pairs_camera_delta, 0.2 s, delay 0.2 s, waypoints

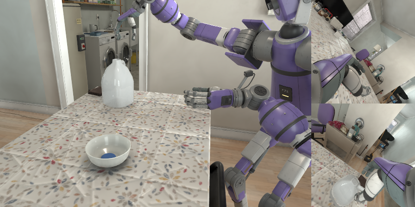R -147 -324 1101, -3 93 38, -98 -10 17, 62, tips 15 8 124, 21 85 126, 4 85 125, -12 86 121. L 128 -42 797, -81 -19 55, 59 -29 76, 45, tips 15 -16 124, 21 -77 126, 4 -77 125, -12 -77 122. Camera 481, 3 -92 -38

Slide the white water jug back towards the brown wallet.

R: position x=+5 y=-2 z=-2 rotation rx=+0.0 ry=+0.2 rz=-0.4 grip=-1 thumb thumb_x=+0 thumb_y=+0 thumb_z=+0 index index_x=+0 index_y=+0 index_z=+0 middle middle_x=+0 middle_y=-1 middle_z=+0 ring ring_x=+0 ring_y=+0 ring_z=+0 | L: position x=-1 y=-1 z=+0 rotation rx=+0.0 ry=+0.3 rz=+0.3 grip=-1 thumb thumb_x=+0 thumb_y=+0 thumb_z=+0 index index_x=+0 index_y=+0 index_z=+0 middle middle_x=+0 middle_y=+0 middle_z=+0 ring ring_x=+0 ring_y=+0 ring_z=+0
